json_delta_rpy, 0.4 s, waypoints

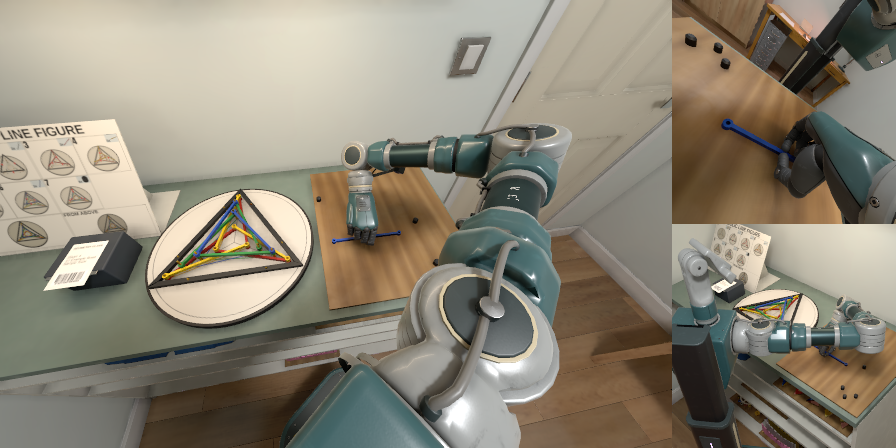R 300 -369 6, -8 6 -99, -75 65 10, 0, tips 18 37 106, 19 54 108, 6 43 66, -10 40 59, -20 38 54. Base. Head -45 51. Camera 106 -59 520, 44 -44 -78, -71 -71 0

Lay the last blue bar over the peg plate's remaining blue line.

{"arm": {"position": {"x": 0.0, "y": 0.0, "z": 20.0}, "rotation": {"roll": 0.2, "pitch": 0.4, "yaw": -0.5}, "thumb": {"thumb_x": 2.0, "thumb_y": 16.9, "thumb_z": -10.5}, "index": {"index_x": 2.7, "index_y": -15.4, "index_z": -11.2}, "middle": {"middle_x": -0.1, "middle_y": 0.0, "middle_z": -0.1}, "ring": {"ring_x": -0.2, "ring_y": 0.2, "ring_z": -0.5}, "little": {"little_x": 0.8, "little_y": -0.1, "little_z": 0.2}}, "base": {"forward": -0.1, "left": 0.1, "turn_left": 0.0}, "head": {"pan": 0.1, "tilt": 0.0}}
